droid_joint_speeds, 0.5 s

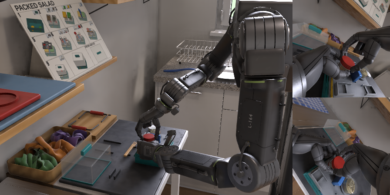R joints 25 36 -70 117 3 -72 63, 393 -61 115, -1 1 -100, 97 23 -1, 36, tips 13 14 104, 20 62 105, 6 63 105, -8 35 48, -18 34 43. L joints -7 14 -38 88 106 -8 -22, 393 -54 93, 11 -95 -31, -99 -11 1, 21, tips 15 -15 104, 14 -60 105, 5 -38 53, -9 -36 47, -18 -35 43. Torso joints 937. Base. Camera 159 960 684, 22 -90 -37, -97 -23 1

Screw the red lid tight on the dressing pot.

[-0.03, -0.03, 0.02, 0.00, -0.04, -0.06, 0.06, 0.73, 0.000, -0.008, 0.004, 0.001, 0.004, 0.002, -0.001, 0.005, 0.002, 0.000, 0.000, 0.000, -0.001, 0.002, -0.002, 0.00, 0.00, 0.00, 0.00, 0.00, 0.00, 0.00, 0.93, 0.000, 0.000, 0.000, 0.000, 0.000, 0.000, 0.000, 0.000, 0.000, 0.000, 0.000, 0.000, 0.000, 0.000, 0.000, 0.000, 0.000, 0.000, 0.000]
